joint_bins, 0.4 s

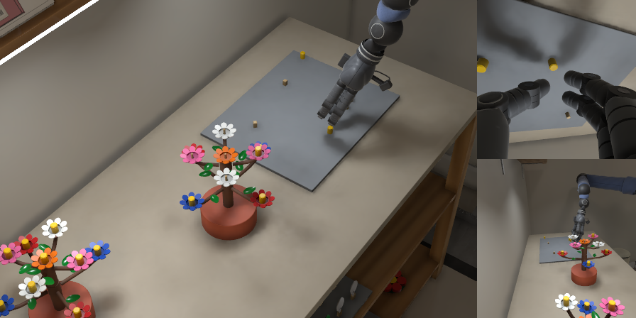R joints 111 64 -115 132 -60 -14 70, 657 -284 75, 38 19 -91, 5 97 23, 17, tips 0 -20 177, 15 19 178, -15 19 178. Torso joints 552. Base. Camera 306 1153 1390, 27 -65 -71, -93 -36 -3

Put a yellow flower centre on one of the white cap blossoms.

131 114 129 115 112 153 130 29 128 128 128 128 128 128 128 128 128 128 128 128 128
